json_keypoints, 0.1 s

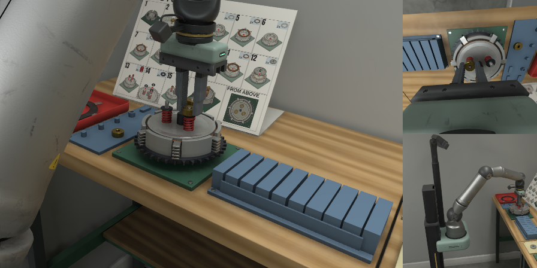R 580 152 109, 0 0 -100, -4 100 0, 24. Camera 23 -224 372, 77 48 -43, 55 -83 7
{"arm": {"points": [580.2, 151.2, 228.6, 580.9, 129.8, 108.6, 579.4, 173.4, 108.7]}}

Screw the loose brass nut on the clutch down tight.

{"arm": {"points": [579.9, 151.5, 228.8, 575.7, 142.6, 108.8, 584.5, 160.9, 108.8]}}
